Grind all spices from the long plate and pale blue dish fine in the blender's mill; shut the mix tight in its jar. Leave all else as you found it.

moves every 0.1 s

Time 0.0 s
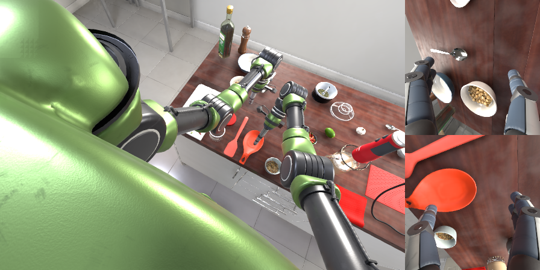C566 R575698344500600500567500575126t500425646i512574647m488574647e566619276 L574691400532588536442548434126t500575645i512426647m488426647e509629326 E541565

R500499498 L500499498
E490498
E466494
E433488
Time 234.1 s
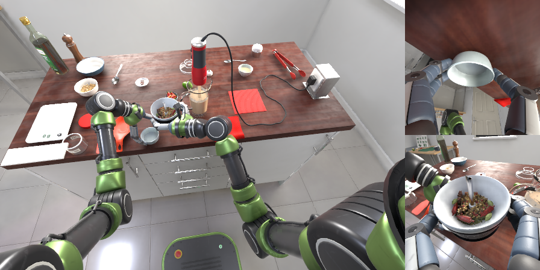C556 R468634364443535574579500561099t500442645i512558647m488558647e547655265 L443668363536591478552500585065t500539645i512458646m488456647e433644280 E491556

hold
hold
hold
hold
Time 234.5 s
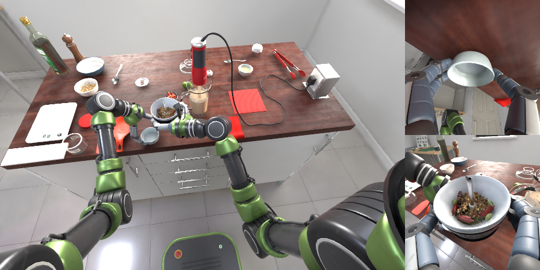C556 R468634364443535574579500561099t500442645i512558647m488558647e547655265 L443668363536591478552500585065t500539645i512458646m488456647e433644280 E491556

hold
hold
hold
hold
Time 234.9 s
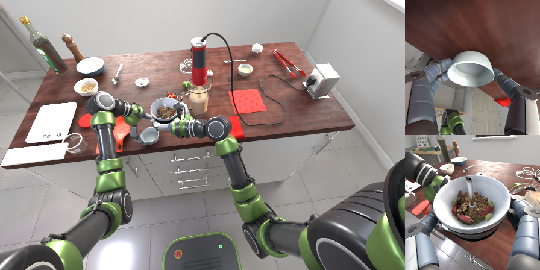C556 R468634364443535574579500561099t500442645i512558647m488558647e547655265 L443668363536591478552500585065t500539645i512458646m488456647e433644280 E491556

hold
hold
hold
hold
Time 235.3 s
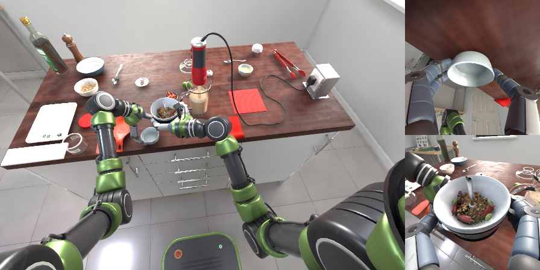C556 R468634364443535574579500561099t500442645i512558647m488558647e547655265 L443668363536591478552500585065t500539645i512458646m488456647e433644280 E491556

hold
hold
hold
hold
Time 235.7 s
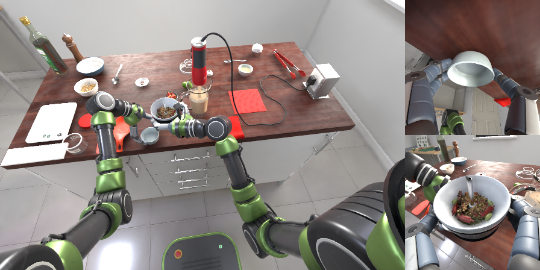C556 R468634364443535574579500561099t500442645i512558647m488558647e547655265 L443668363536591478552500585065t500539645i512458646m488456647e433644280 E491556

hold
hold
hold
hold
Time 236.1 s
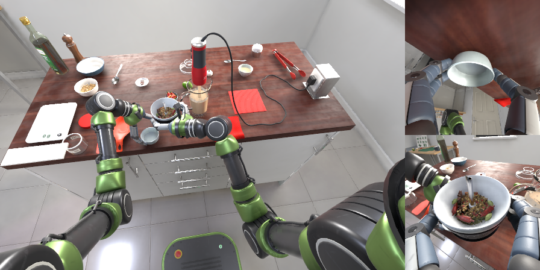C556 R468634364443535574579500561099t500442645i512558647m488558647e547655265 L443668363536591478552500585065t500539645i512458646m488456647e433644280 E491556

hold
hold
hold
hold
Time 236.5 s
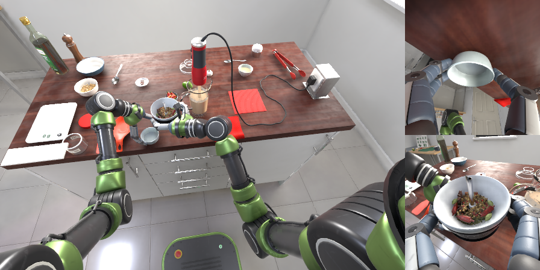C556 R468634364443535574579500561099t500442645i512558647m488558647e547655265 L443668363536591478552500585065t500539645i512458646m488456647e433644280 E491556

hold
hold
hold
hold
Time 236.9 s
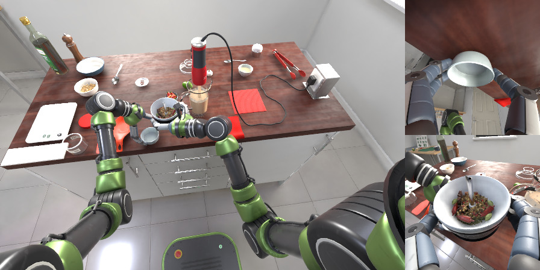C556 R468634364443535574579500561099t500442645i512558647m488558647e547655265 L443668363536591478552500585065t500539645i512458646m488456647e433644280 E491556

hold
hold
Lt500474494i500522497m500523497
Lt500487498i500511499m500511499
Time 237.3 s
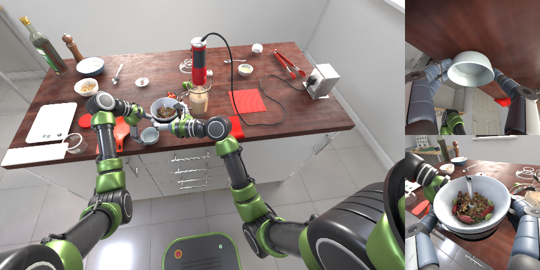C556 R468634364443535574579500561099t500442645i512558647m488558647e547655265 L443668363536591478552500585065t500539645i512458647m488456647e433644280 E491556

Lt500501500i500500501m500500501
Lt500502500i500498500m500498500
Lt500502500i500497500m500497500
Lt500503500i500496500m500497500
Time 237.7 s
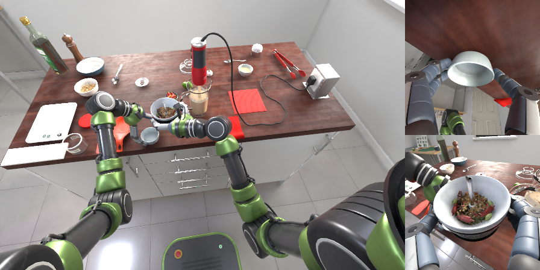C556 R468634364443535574579500561099t500442645i512558647m488558647e547655265 L443668363536591478552500585071t500542645i512455647m488453647e433644280 E491556

Lt500511500i500492500m500492500
Lt500514501i500491500m500491500
Lt500510501i500494500m500495500
Lm500499499
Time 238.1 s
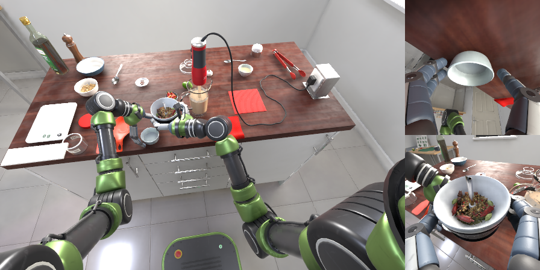C556 R468634364443535574579500561099t500442645i512558647m488558647e547655265 L443668363536591478552500585091t500555646i512447647m488445647e433644280 E491556

hold
Lm500501500
hold
L500497499
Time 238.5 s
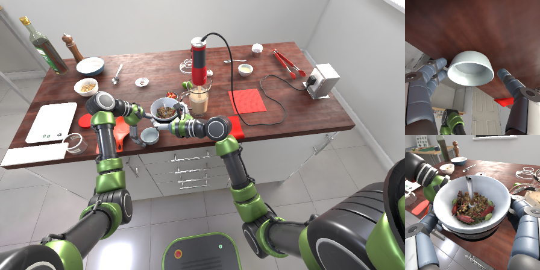C556 R468634364443535574579500561099t500442645i512558647m488558647e547655265 L443668363536591478552500585091t500555646i512447647m488447647e433644280 E491556

L498494500
L495485502
L490474505
R514499496501501500500 L482467510500499501500
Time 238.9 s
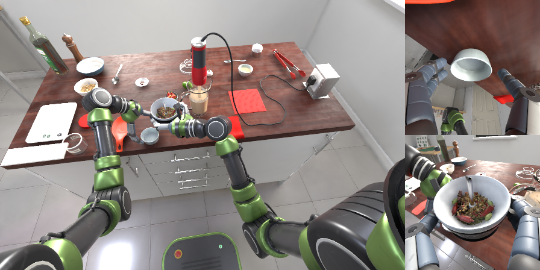C556 R468634364443535574579500561099t500442645i512558647m488558647e547655265 L441663364536591478552500585091t500555646i512447647m488447647e432643282 E491556

R534499493501503500500 L472465515501498503500
R554499489500505500500 L460471521502495506500
R564498488500506500500 L450478526503493508500
R567498487500507500500 L443484530504491510500
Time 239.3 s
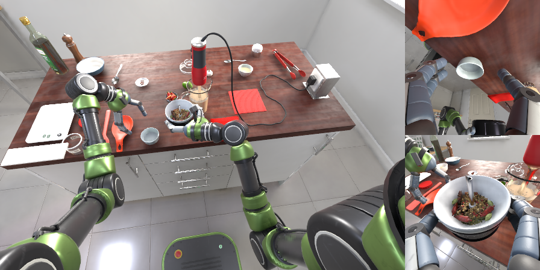C556 R484634361447535577582500557099t500442645i512558647m488558647e551656257 L428654372532593482547501588091t500555646i512447647m488447647e427637290 E491556

R567498487500507500500 L439488532504490511500
R567499487500507500500 L437489532504489512500
R567499487500507500500 L437490533504489512500
R568499487500507500500 L437489532504489512500
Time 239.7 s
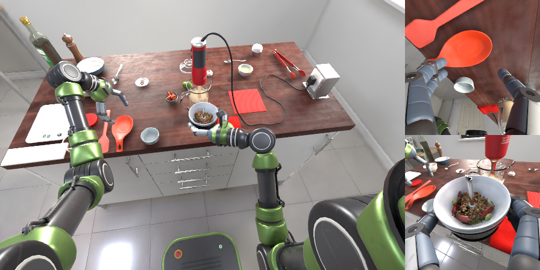C556 R503634358452535580586500551099t500442645i512558647m488558647e554656247 L410651381523596488538502593091t500555646i512447647m488447647e420629297 E491556

R568499487501507500500 L438489533505490512500
R568499487500507500500 L437489533505490513500
R568499487500507500500 L438490533505490513500
R568499487500508500500 L437490533505489512500
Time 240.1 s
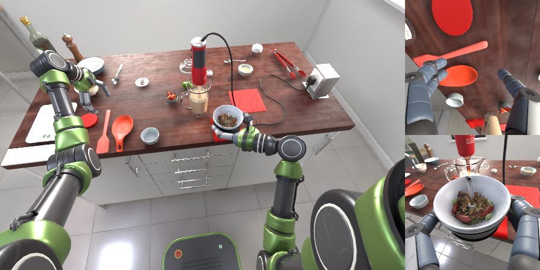C556 R525634354458535584589500545099t500442645i512558647m488558647e551656240 L390648393512599494526502596091t500555646i512447647m488447647e413619304 E491556

R568499487500508500500 L438490533505489512500
R555500489 L450491526504491510500
R535499493 L469493515
hold
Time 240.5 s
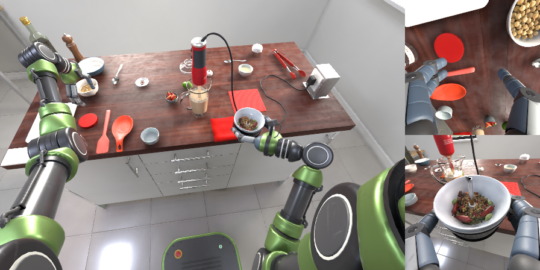C556 R544634350463535586592500539099t500442645i512558647m488558647e548655240 L372645402501600499516501599091t500555646i512447647m488447647e407607309 E491556

L497498501
hold
R501499499500501500500
hold
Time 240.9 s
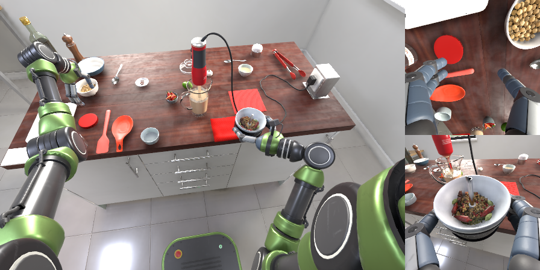C556 R544634350464535586592500539099t500442645i512558647m488558647e548656240 L371645403500600500516500599091t500555646i512447647m488447647e407607310 E491556

hold
hold
B502501496
B506504486
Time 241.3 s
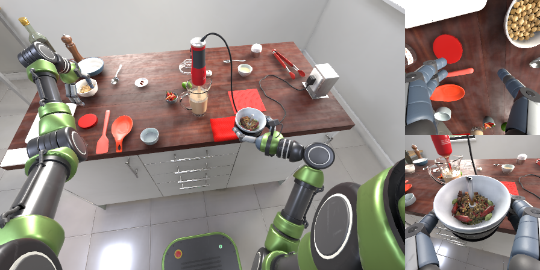C556 R545634350465535587593500538099t500442645i512558647m488558647e548656240 L372645404500600500516500599091t500555646i512447647m488447647e407607310 E491556

Rt500530500i500476501 B511508472
B517512459
L500501501 B522515448
B526517439
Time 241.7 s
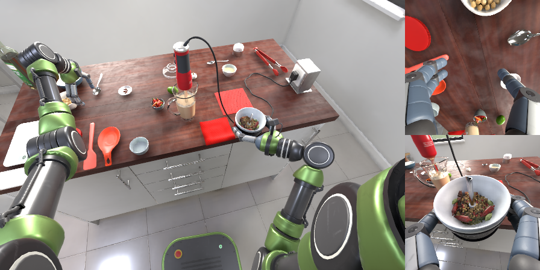C556 R546637353466535587593500536099t500442645i512558647m488558647e548659242 L374649409500600500518500598091t500555646i512447647m488447647e406610312 E491556

B529519431
B531520426
B532521423
B533521422
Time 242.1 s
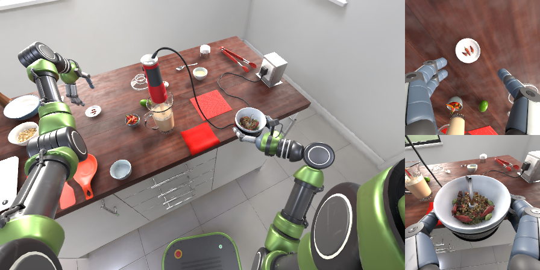C556 R545636352466535587593500536099t500442645i512558647m488558647e547657241 L373647408500600500518500598091t500555646i512447647m488447647e405608310 E491556

B532521423
B530519428
B527518435
B524516444
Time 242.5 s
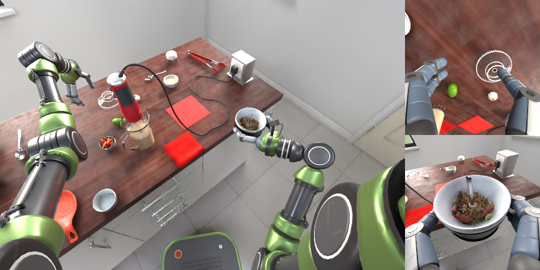C556 R548636350468535588594500535099t500442645i512558647m488558647e549657239 L377647409500600499520501598091t500555646i512447647m488447647e409608311 E491556

B519513454
B514509466
B508506479
B503502491
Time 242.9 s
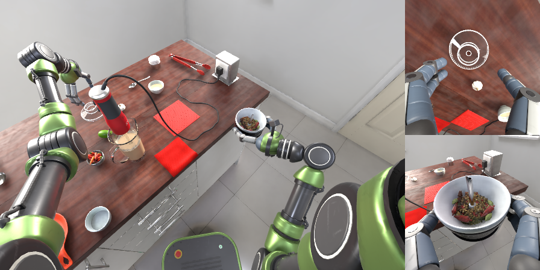C557 R543634349464535586592500539099t500442645i512558647m488558647e547655238 L370645400500600499515501599091t500555646i512447647m488447647e406607307 E491556

hold
hold
hold
hold
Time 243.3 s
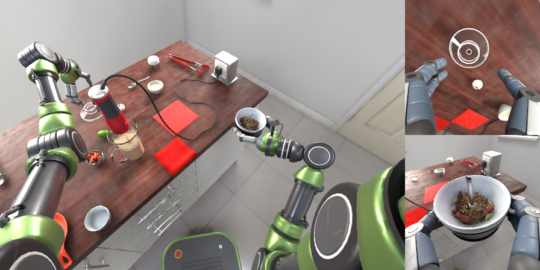C556 R543634350464535586592500539099t500442645i512558647m488558647e547655239 L370645401500600500515500599091t500555646i512447647m488447647e405607308 E491556

hold
hold
L498509496500498500500t500496500i500504500m500504500
L495520493500496500500
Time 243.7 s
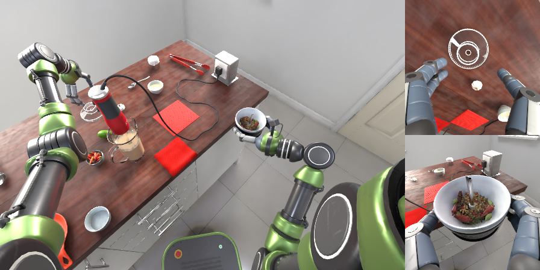C557 R543634349464535586592500539099t500442645i512558647m488558647e547655239 L370646401500600500515500599090t500555646i512448647m488447647e406607308 E491556

L493530492500495500500t500496500m500504500
L493533493500495500500t500496500i500504500m500504500
L495533495500496500500t500496500i500504500m500504500
L497532497t500496500i500504500m500505500
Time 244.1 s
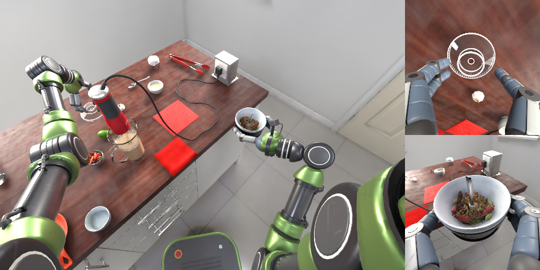C557 R543634350464535586592500539099t500442645i512558647m488558647e547655239 L367657399500600499509501600079t500549646i512453647m488453647e406610306 E491556

L499526498t500496500i500504500m500505500
L500519498t500496500i500504500m500505500
L501511498t500496500i500504500m500505500
Lt500495500i500505500m500505500
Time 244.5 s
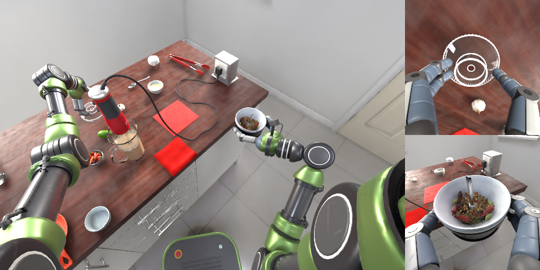C557 R543634349464535586592500539099t500442645i512558647m488558647e547655239 L367663399500600499509501600071t500545646i512457647m488458647e406611305 E491556

Lt500495500i500505500m500505500
L501500499t500495500i500505500m500505500
Lt500495500i500505500m500505500
Lt500495500i500505500m500505500
